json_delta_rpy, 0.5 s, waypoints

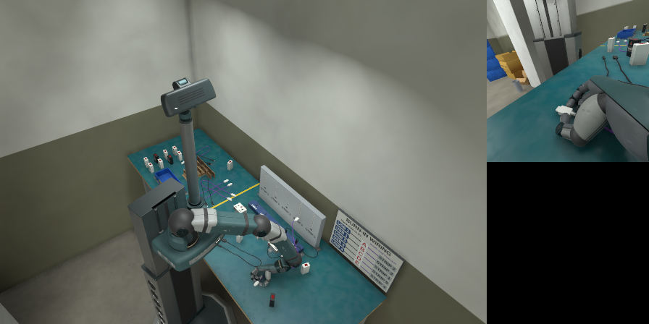R 297 224 -2, 6 -76 -64, -100 -8 1, 5, tips 18 32 106, 19 60 108, 6 44 73. Base. Camera 847 -542 1617, -49 58 -65, 76 65 1

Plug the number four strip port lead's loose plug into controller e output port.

{"arm": {"position": {"x": -0.9, "y": 0.3, "z": -1.4}, "rotation": {"roll": -0.2, "pitch": -0.3, "yaw": 0.0}, "grip": 0.00, "thumb": {"thumb_x": 0.0, "thumb_y": 4.8, "thumb_z": -1.7}, "index": {"index_x": 1.0, "index_y": -6.5, "index_z": -3.0}, "middle": {"middle_x": 0.4, "middle_y": 0.7, "middle_z": -4.4}}, "base": {"forward": 0.1, "left": 0.0, "turn_left": 0.0}}
